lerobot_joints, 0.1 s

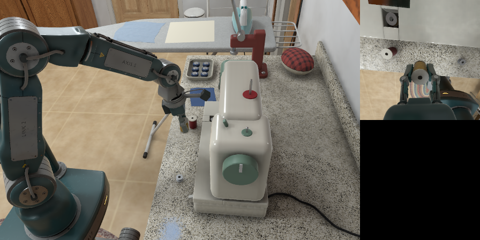R joints -40 13 114 -9 43 37, 387 285 93, 21 3 -98, 17 -98 1, 28. Camera 543 -401 736, -18 73 -66, 98 17 -8
{"j1.pos": -40.5, "j2.pos": 12.9, "j3.pos": 113.9, "j4.pos": -9.2, "j5.pos": 43.4, "j6.pos": 36.6, "grip.pos": 39}

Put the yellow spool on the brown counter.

{"j1.pos": -40.6, "j2.pos": 16.6, "j3.pos": 116.9, "j4.pos": -10.5, "j5.pos": 36.6, "j6.pos": 38.5, "grip.pos": 0}
